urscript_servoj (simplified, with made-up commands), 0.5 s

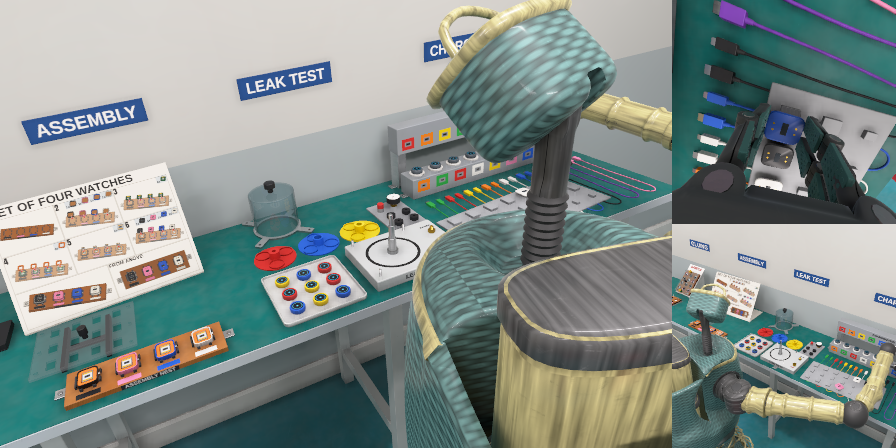R joints 98 58 89 80 93 96 -86, 832 -500 825, 0 -1 -100, -95 -31 0, 45. Torso joints 418. Base. Camera -403 283 1459, 87 -8 -49, -15 -98 -11
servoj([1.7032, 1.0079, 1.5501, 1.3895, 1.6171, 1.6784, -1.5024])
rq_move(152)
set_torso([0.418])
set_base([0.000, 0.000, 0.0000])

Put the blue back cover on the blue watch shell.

servoj([1.7321, 0.9517, 1.5493, 1.5742, 1.6622, 1.6845, -1.1191])
rq_move(160)
set_torso([0.415])
set_base([0.000, 0.000, 0.0001])
